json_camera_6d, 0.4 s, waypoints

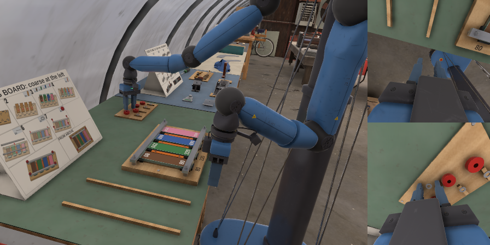R -278 -79 1457, -9 92 38, 79 -17 59, 32. L 83 153 790, -14 92 37, 17 -34 92, 32. Base. Camera 530, 9 -92 -38
{"right": {"position": [-0.278, -0.079, 1.457], "rotation": [-0.613, -0.350, 0.708, 0.785, -0.172, 0.595], "gripper": 0.032}, "left": {"position": [0.083, 0.153, 0.790], "rotation": [-0.976, -0.192, 0.103, 0.165, -0.343, 0.925], "gripper": 0.032}, "base": [0.000, 0.000, 0.000]}

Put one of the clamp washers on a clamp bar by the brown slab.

{"right": {"position": [-0.279, -0.075, 1.458], "rotation": [-0.613, -0.352, 0.708, 0.785, -0.171, 0.595], "gripper": 0.000}, "left": {"position": [0.084, 0.153, 0.790], "rotation": [-0.976, -0.192, 0.103, 0.165, -0.343, 0.925], "gripper": 0.032}, "base": [0.000, 0.000, 0.001]}
